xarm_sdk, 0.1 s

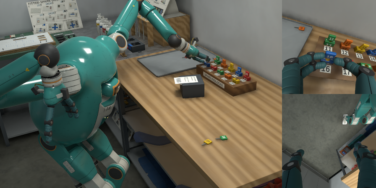R 202 -464 254, 0 0 -100, 0 100 0, 126, tips 0 -75 146, 12 74 147, -12 74 147. L 471 579 82, 64 46 -62, 71 -67 22, 17, tips 0 19 130, 12 -17 132, -12 -13 130. Base. Camera 807 -1254 818, -34 83 -45, 94 34 -8
right.set_servo_cartesian([202.4, -464.1, 253.9, 180.0, 0.0, 180.0])
right.set_gripper_position(850)
right.move_thumb(0.0, -74.9, 145.6)
right.move_index(11.5, 73.6, 146.7)
right.move_middle(-11.5, 73.6, 146.7)
left.set_servo_cartesian([470.6, 579.4, 82.2, 160.1, -48.9, 61.6])
left.set_gripper_position(114)
left.move_thumb(0.0, 19.0, 130.2)
left.move_index(11.5, -16.9, 131.5)
left.move_middle(-11.5, -13.3, 129.7)
base.move(0.0, 0.0, 0.0)

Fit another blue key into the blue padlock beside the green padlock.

left.set_servo_cartesian([471.7, 579.2, 77.1, 160.2, -48.8, 61.1])
left.set_gripper_position(10)
left.move_thumb(0.0, 16.3, 129.0)
left.move_index(11.5, -12.0, 129.2)
left.move_middle(-11.5, -12.6, 129.5)
base.move(0.2, -0.1, 0.0)
